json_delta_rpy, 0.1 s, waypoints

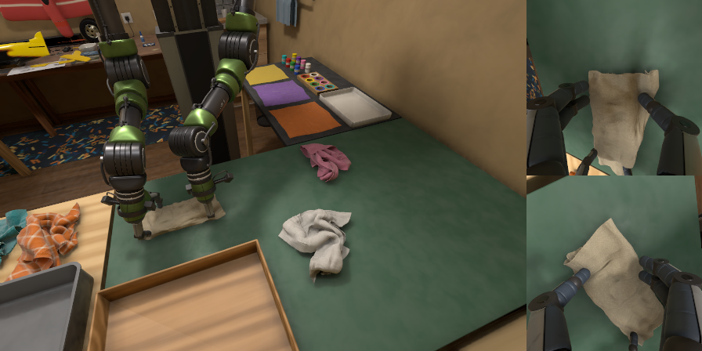R 479 -263 31, -33 0 -94, -87 37 31, 68, tips 0 -43 145, 12 42 147, -12 42 147. L 475 -93 32, -34 -1 -94, 94 0 -34, 68, tips 0 43 145, 12 -43 146, -12 -42 146. Base. Camera 985 -63 600, -69 21 -70, 32 95 -4

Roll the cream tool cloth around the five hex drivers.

{"right": {"position": {"x": 6.0, "y": 0.4, "z": -1.9}, "rotation": {"roll": -0.3, "pitch": 0.4, "yaw": 0.0}, "grip": 0.56, "thumb": {"thumb_x": 0.0, "thumb_y": -1.7, "thumb_z": 0.1}, "index": {"index_x": 0.0, "index_y": -0.2, "index_z": 0.0}, "middle": {"middle_x": 0.0, "middle_y": -0.2, "middle_z": 0.0}}, "left": {"position": {"x": 8.0, "y": -0.5, "z": -0.8}, "rotation": {"roll": 0.0, "pitch": -0.4, "yaw": 0.0}, "grip": 0.56, "thumb": {"thumb_x": 0.0, "thumb_y": 2.3, "thumb_z": 0.0}, "index": {"index_x": 0.0, "index_y": -0.4, "index_z": 0.0}, "middle": {"middle_x": 0.0, "middle_y": -0.4, "middle_z": 0.0}}, "base": {"forward": -0.1, "left": -0.1, "turn_left": 0.0}}
